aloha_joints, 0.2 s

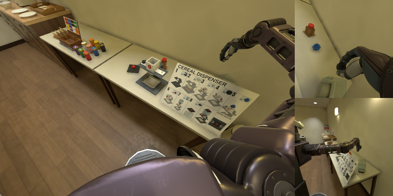R joints 113 80 -109 71 84 -59 13, 492 -562 306, 0 0 -100, 93 -37 0, 21, tips 13 21 104, 20 55 105, 6 55 105, -9 36 47, -18 35 43. Torso joints 687. Base. Camera 119 -21 637, 54 -14 -83, -25 -97 0
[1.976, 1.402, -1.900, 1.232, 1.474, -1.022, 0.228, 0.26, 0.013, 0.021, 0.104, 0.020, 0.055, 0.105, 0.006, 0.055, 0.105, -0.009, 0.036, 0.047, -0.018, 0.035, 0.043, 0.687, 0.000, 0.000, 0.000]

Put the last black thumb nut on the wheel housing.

[1.974, 1.402, -1.900, 1.227, 1.479, -1.020, 0.222, 0.07, 0.015, 0.038, 0.100, 0.019, 0.046, 0.102, 0.005, 0.047, 0.102, -0.009, 0.036, 0.046, -0.018, 0.035, 0.043, 0.687, 0.027, 0.051, -0.035]
